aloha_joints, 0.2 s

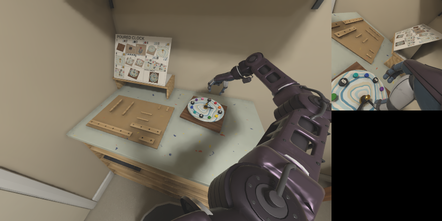R joints 93 92 -83 63 120 -75 -58, 394 -563 191, 7 4 -100, 89 45 8, 44, tips 12 11 104, 20 68 105, 5 68 105, -8 33 55, -18 32 49. Torso joints 609. Base. Head -34 44. Camera 119 -49 535, 60 -40 -69, -56 -83 0
[1.620, 1.602, -1.446, 1.101, 2.097, -1.314, -1.014, 0.55, 0.012, 0.011, 0.104, 0.020, 0.068, 0.105, 0.005, 0.068, 0.105, -0.008, 0.033, 0.055, -0.018, 0.032, 0.049, 0.609, 0.000, 0.000, 0.000, -0.591, 0.760]

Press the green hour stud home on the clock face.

[1.612, 1.711, -1.439, 1.206, 2.112, -1.326, -1.012, 0.55, 0.012, 0.011, 0.104, 0.020, 0.068, 0.106, 0.005, 0.068, 0.105, -0.008, 0.033, 0.055, -0.018, 0.032, 0.049, 0.609, 0.000, 0.000, 0.000, -0.591, 0.760]
